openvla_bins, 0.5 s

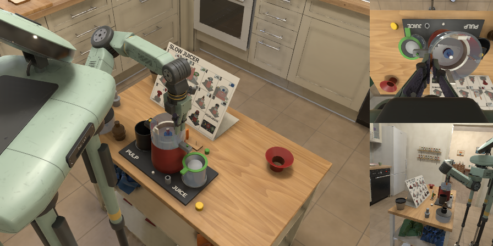R -24 15 1217, 1 72 70, -74 -46 49, 4. Base. Camera 1100, -1 -72 -70

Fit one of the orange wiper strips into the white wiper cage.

128 129 129 128 128 128 30 128 128 128
